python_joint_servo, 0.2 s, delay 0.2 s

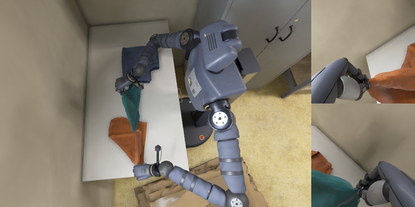R joints 32 42 -45 126 16 -78 54, 522 -148 978, 24 7 -97, 97 8 24, 0, tips 14 38 124, 22 50 126, 3 48 125, -13 47 122, -28 49 109. L joints 60 83 -80 122 32 -38 63, 510 333 978, 23 -7 -97, -97 7 -24, 0, tips 23 -44 123, 23 -56 127, 6 -42 121, -12 -47 122, -28 -49 109. Torso joints 752. Base. Camera 391 344 2025, -6 -33 -94, -97 24 -2
right.servo_j([0.561, 0.726, -0.786, 2.194, 0.283, -1.353, 0.937])
right.gripper.move(0.000)
right.move_thumb(0.014, 0.038, 0.124)
right.move_index(0.022, 0.050, 0.126)
right.move_middle(0.003, 0.048, 0.125)
right.move_ring(-0.013, 0.047, 0.122)
right.move_little(-0.028, 0.049, 0.109)
left.servo_j([1.051, 1.442, -1.400, 2.129, 0.566, -0.668, 1.106])
left.gripper.move(0.000)
left.move_thumb(0.023, -0.044, 0.123)
left.move_index(0.023, -0.056, 0.127)
left.move_middle(0.006, -0.042, 0.121)
left.move_ring(-0.012, -0.047, 0.122)
left.move_little(-0.028, -0.049, 0.109)
torso.move(0.752)
base.move(0.000, 0.000, 0.000)

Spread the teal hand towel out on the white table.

right.servo_j([0.564, 0.726, -0.783, 2.197, 0.288, -1.360, 0.935])
right.move_thumb(0.021, 0.080, 0.099)
right.move_index(0.018, 0.024, 0.112)
right.move_middle(0.005, 0.036, 0.118)
right.move_ring(-0.013, 0.048, 0.122)
left.servo_j([1.078, 1.444, -1.421, 2.132, 0.575, -0.670, 1.102])
left.move_thumb(0.022, -0.080, 0.100)
left.move_index(0.018, -0.024, 0.112)
left.move_middle(0.005, -0.039, 0.119)
left.move_little(-0.028, -0.050, 0.109)
torso.move(0.794)
